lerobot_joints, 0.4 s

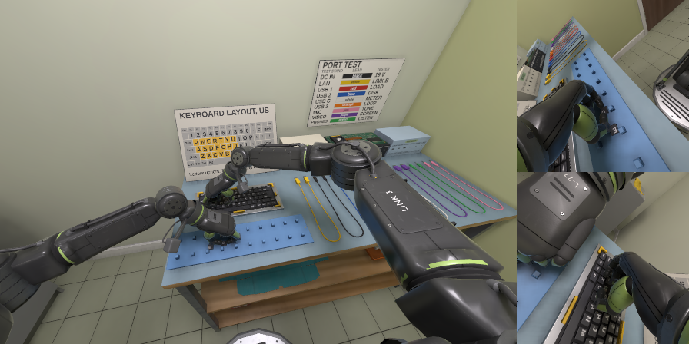R joints 90 15 -106 69 120 -47 -48, 533 35 14, 4 -4 -100, 2 100 -4, 14, tips 17 27 106, 17 68 108, 7 44 74, -10 41 66, -22 39 60. L joints 66 37 -78 106 90 -60 -33, 393 31 -3, -1 0 -100, 9 100 0, 4, tips 17 -33 106, 18 -59 108, 7 -45 63, -11 -42 56, -22 -42 51. Torso joints 362. Base. Camera 107 -16 515, 75 -16 -64, -20 -98 0
{"right_j1.pos": 90.0, "right_j2.pos": 14.5, "right_j3.pos": -106.0, "right_j4.pos": 69.1, "right_j5.pos": 120.2, "right_j6.pos": -47.0, "right_j7.pos": -48.2, "right_grip.pos": 14, "right_thumb_x.pos": 16.7, "right_thumb_y.pos": 26.8, "right_thumb_z.pos": 106.2, "right_index_x.pos": 17.1, "right_index_y.pos": 67.6, "right_index_z.pos": 107.9, "right_middle_x.pos": 6.6, "right_middle_y.pos": 43.6, "right_middle_z.pos": 74.2, "right_ring_x.pos": -10.0, "right_ring_y.pos": 40.5, "right_ring_z.pos": 65.9, "right_little_x.pos": -21.7, "right_little_y.pos": 39.3, "right_little_z.pos": 59.6, "left_j1.pos": 65.6, "left_j2.pos": 37.1, "left_j3.pos": -78.1, "left_j4.pos": 106.1, "left_j5.pos": 90.2, "left_j6.pos": -60.1, "left_j7.pos": -33.4, "left_grip.pos": 4, "left_thumb_x.pos": 17.2, "left_thumb_y.pos": -33.2, "left_thumb_z.pos": 106.1, "left_index_x.pos": 18.2, "left_index_y.pos": -59.4, "left_index_z.pos": 108.1, "left_middle_x.pos": 6.6, "left_middle_y.pos": -44.7, "left_middle_z.pos": 63.2, "left_ring_x.pos": -10.5, "left_ring_y.pos": -42.4, "left_ring_z.pos": 56.1, "left_little_x.pos": -21.8, "left_little_y.pos": -41.6, "left_little_z.pos": 51.3, "t1.pos": 362.3, "forward.pos": 0.0, "left.pos": 0.0, "turn_left.pos": 0.0}

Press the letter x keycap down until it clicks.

{"right_j1.pos": 91.7, "right_j2.pos": 15.8, "right_j3.pos": -109.6, "right_j4.pos": 72.4, "right_j5.pos": 116.9, "right_j6.pos": -44.1, "right_j7.pos": -46.2, "right_grip.pos": 14, "right_thumb_x.pos": 16.7, "right_thumb_y.pos": 26.7, "right_thumb_z.pos": 106.2, "right_index_x.pos": 16.6, "right_index_y.pos": 68.2, "right_index_z.pos": 107.5, "right_middle_x.pos": 6.6, "right_middle_y.pos": 43.6, "right_middle_z.pos": 74.3, "right_ring_x.pos": -10.0, "right_ring_y.pos": 40.4, "right_ring_z.pos": 65.1, "right_little_x.pos": -21.2, "right_little_y.pos": 39.3, "right_little_z.pos": 59.0, "left_j1.pos": 66.8, "left_j2.pos": 37.0, "left_j3.pos": -77.4, "left_j4.pos": 106.5, "left_j5.pos": 91.1, "left_j6.pos": -61.3, "left_j7.pos": -32.6, "left_grip.pos": 0, "left_thumb_x.pos": 16.8, "left_thumb_y.pos": -38.1, "left_thumb_z.pos": 103.2, "left_index_x.pos": 19.5, "left_index_y.pos": -52.4, "left_index_z.pos": 104.7, "left_middle_x.pos": 6.6, "left_middle_y.pos": -44.8, "left_middle_z.pos": 63.2, "left_ring_x.pos": -10.7, "left_ring_y.pos": -42.6, "left_ring_z.pos": 55.7, "left_little_x.pos": -21.4, "left_little_y.pos": -41.6, "left_little_z.pos": 51.3, "t1.pos": 363.5, "forward.pos": -0.1, "left.pos": -0.1, "turn_left.pos": 0.0}
